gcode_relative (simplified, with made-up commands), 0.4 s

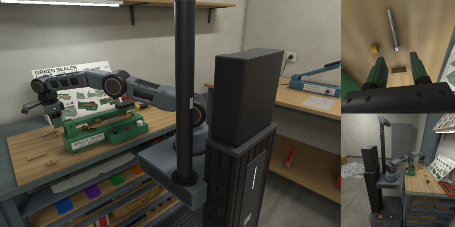R 564 376 55, -1 -6 -100, 100 -4 -1, 45. Base. Camera -452 576 467, 68 -62 -39, -68 -74 -2

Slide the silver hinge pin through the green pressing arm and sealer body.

G91 G1 X0.1 Y-0.8 Z-27.1 A0.0 B0.0 C0.0 S25.7
